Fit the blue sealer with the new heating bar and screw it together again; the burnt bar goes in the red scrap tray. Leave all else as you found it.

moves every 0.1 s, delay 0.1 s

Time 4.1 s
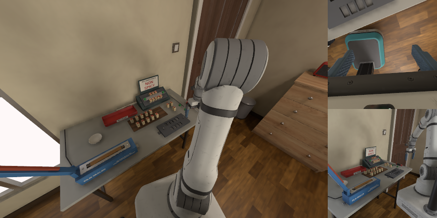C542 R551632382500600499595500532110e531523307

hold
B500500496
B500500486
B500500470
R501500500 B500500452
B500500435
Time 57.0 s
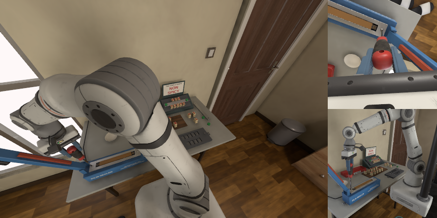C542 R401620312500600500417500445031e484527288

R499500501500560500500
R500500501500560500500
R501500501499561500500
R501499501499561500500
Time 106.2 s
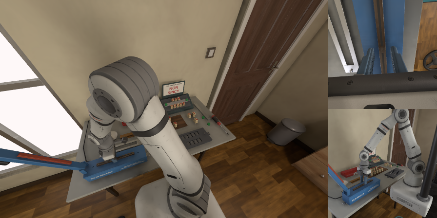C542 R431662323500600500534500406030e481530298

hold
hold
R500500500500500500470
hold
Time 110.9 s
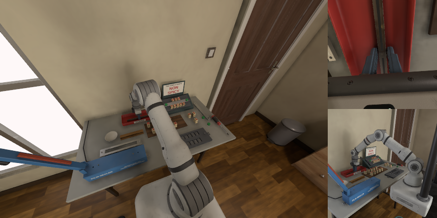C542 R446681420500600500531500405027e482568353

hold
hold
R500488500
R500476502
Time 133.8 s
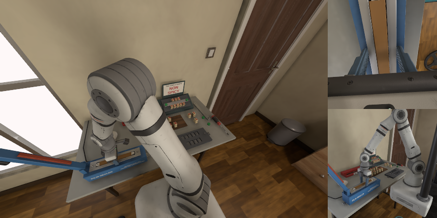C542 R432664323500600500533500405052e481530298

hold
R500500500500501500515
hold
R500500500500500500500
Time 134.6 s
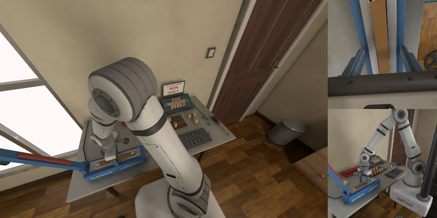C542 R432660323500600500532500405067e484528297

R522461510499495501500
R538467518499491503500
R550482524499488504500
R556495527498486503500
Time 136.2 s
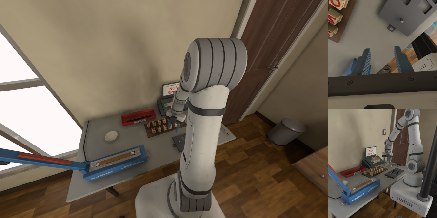C542 R521647364488597479589501455045e525524311

R559500532496486500500
R559500532496486500500
R559501532496485500500
R559501533496485500500
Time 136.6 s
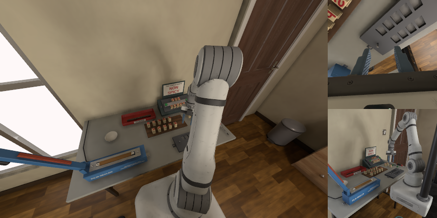C542 R546646377492595471597501474045e535531325

R558501533495485500500
R558501533495485500500
R559501533496485499500
R559501534496485499500
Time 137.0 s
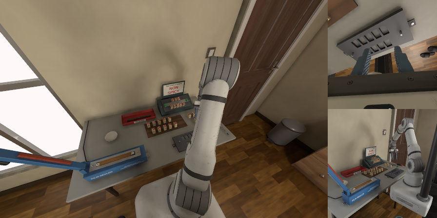C542 R570646391498593463600501496045e545542338

R558501534496485499500
R559502534496485498500
R559501533496485498500
R556506532495486498500
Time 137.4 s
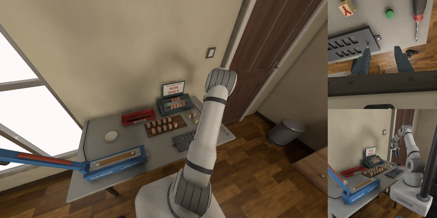C542 R595646405507591458599501517045e556558350

R552517530496487498500
R539527523497490498500
R521530512
R507524504500498499500
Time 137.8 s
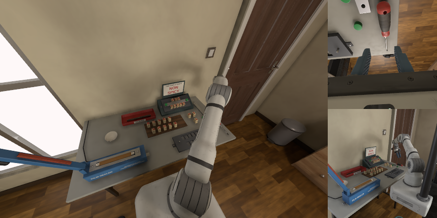C542 R612655414514588455595501530045e564578359

R501513501
hold
hold
hold
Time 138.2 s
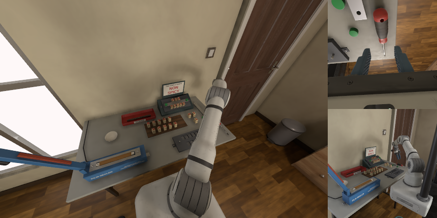C542 R612658414514588455595500531045e564580360

R501513500
R501526500
R501535500
R500534500
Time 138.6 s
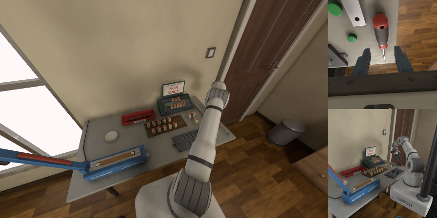C542 R612667414514588455595500531045e565584361

R500529499
R500523500
R500519500
R500516500
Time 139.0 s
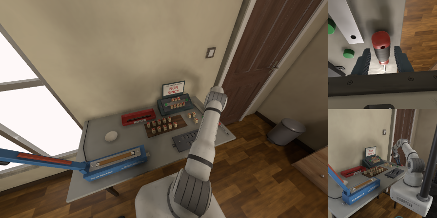C542 R612678414515588455595500531045e566590363

R500509500
hold
R500500500
R500500500500500500460
R500500500500500500460
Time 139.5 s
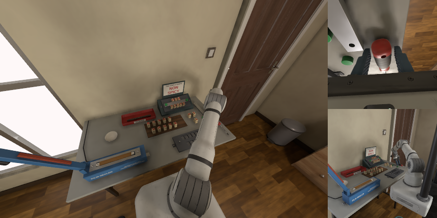C542 R612681414515588455595500531045e566591363

R500500500500500500460
R500500500500500500460
hold
hold
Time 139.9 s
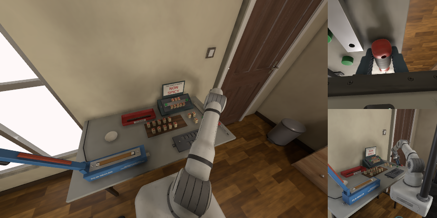C542 R612681414515588455595500531033e566592364

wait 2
R500486500
R499469500
R494449498
R484439496501500500500
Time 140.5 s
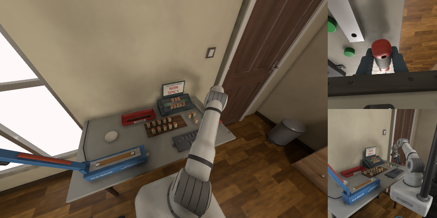C542 R611669414515588456595500531033e565584361

R466440493503500501500
R449449489505500502500
R436463486506500503500
R430473485506500503500
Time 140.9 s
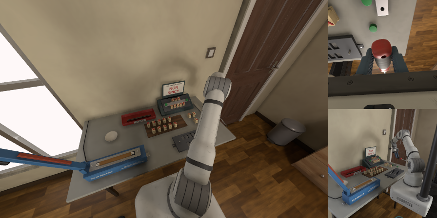C542 R592647410513592463595499531033e553558352

R427478485506500503500
R426479485507500503500
R426480485507500503500
R426481485506500503500
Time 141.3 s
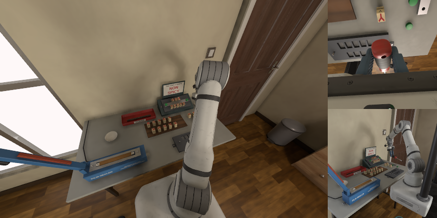C542 R561638404510596472595499532033e537540339

R425483485506500503500
R424485485506500503500
R424488484506500503500
R424490485505500503500
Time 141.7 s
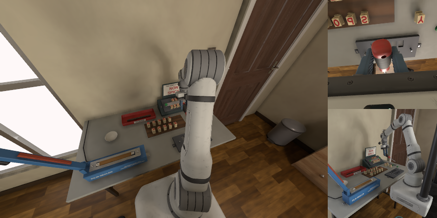C542 R529632397507598481595499532033e524531326

R424493485505500503500
R423496484505500503500
R423499484504499502500
R422501484504499502500
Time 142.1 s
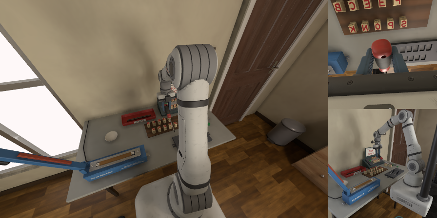C542 R497630391505599489595499532033e513527318

R422504485504500502500
R423506484503500502500
R423508484503500502500
R423509484503500502500
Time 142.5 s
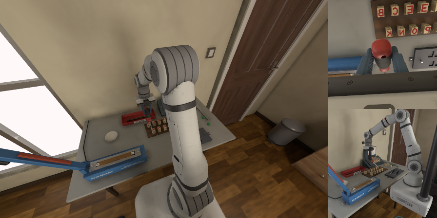C542 R464632384503600494595499532033e502528316

R423509484503499502500
R424512484502499502500
R431522485502500502500
R443532486502500502500
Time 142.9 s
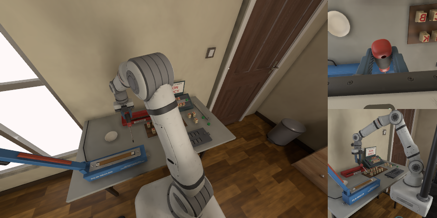C542 R434638378502600499594499533033e487534318

R469534484
R493529480
R507506475
R510483471
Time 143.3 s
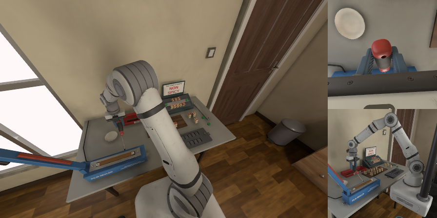C542 R427648369499600501594500533033e483535316

R512473466
R512473466
R512477466
R514480463
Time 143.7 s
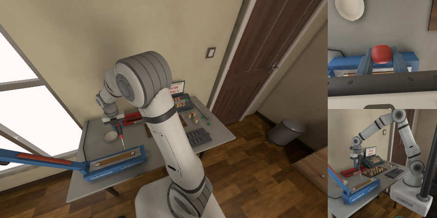C542 R432637355500600501594500533032e491527304

R514485462
R513489463
R511494468497500499500
R509494475
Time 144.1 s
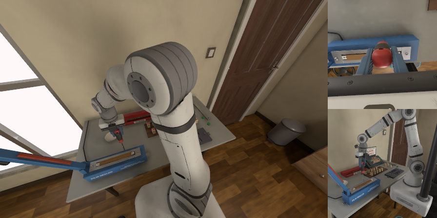C542 R437632341500600501594500533032e500522294

R505486488
R502473498
R509459502
R520453501
